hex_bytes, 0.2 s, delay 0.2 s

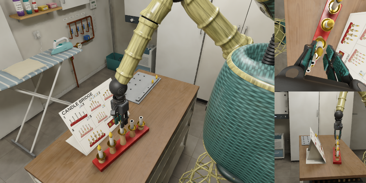R -96 737 715, 0 100 0, -79 0 61, 30. Base. Camera 947, -1 60 80, 100 1 0

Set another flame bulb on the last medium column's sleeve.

8038096E8800800800BB5800800800
